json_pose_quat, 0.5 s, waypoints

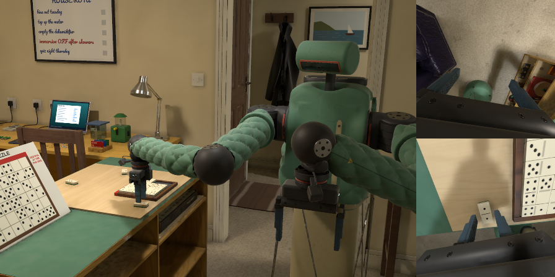R 337 -659 47, 0 0 -100, -99 -13 0, 39. L 873 54 242, 0 0 -100, 0 -100 0, 110. Base. Camera 1747 163 652, -91 -35 -22, -36 93 1
{"right": {"position": [0.337, -0.659, 0.047], "rotation": [0.000, 0.752, -0.660, 0.000], "gripper": 0.039}, "left": {"position": [0.873, 0.054, 0.242], "rotation": [0.001, -1.000, 0.000, 0.001], "gripper": 0.110}, "base": [0.000, 0.000, 0.000]}

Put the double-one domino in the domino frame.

{"right": {"position": [0.336, -0.659, 0.032]}}
